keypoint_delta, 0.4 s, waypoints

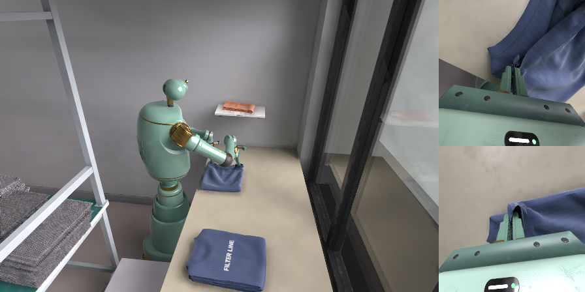R 156 1029 1632, 36 92 -13, -16 -8 -98, 6. L -44 1030 1679, 17 96 -21, 32 -26 -91, 6. Base. Camera 1877, 0 47 88, 100 -1 0

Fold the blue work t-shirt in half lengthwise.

R500502502500501503498501494 L501503502500498494497501502 B500500500
